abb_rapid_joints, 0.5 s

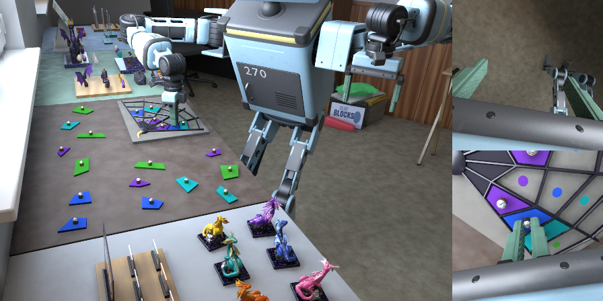R joints 125 52 -107 128 -95 78 -37, 399 -216 838, -1 0 -100, -92 -39 1, 11. L joints 34 111 11 118 116 -93 30, 368 429 1050, 0 0 -100, 0 -100 0, 110. Torso joints 370. Base. Camera 1369 626 1388, -75 -48 -46, -55 84 3
T_ROB_R: MoveAbsJ [125.3,52.5,-107.4,127.8,-94.9,77.7,-37.5], vmax, fine, tool0;
T_ROB_R: g_MoveTo 10.8;
T_ROB_L: MoveAbsJ [34.1,111.2,11.3,118.4,116.0,-93.1,30.4], vmax, fine, tool0;
T_ROB_L: g_MoveTo 110.0;
Set_torso [370.0];
Set_base [0.0,0.0,0.0];

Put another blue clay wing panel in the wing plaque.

T_ROB_R: MoveAbsJ [125.2,52.5,-107.5,127.8,-95.1,77.6,-37.4], vmax, fine, tool0;
T_ROB_R: g_MoveTo 21.8;
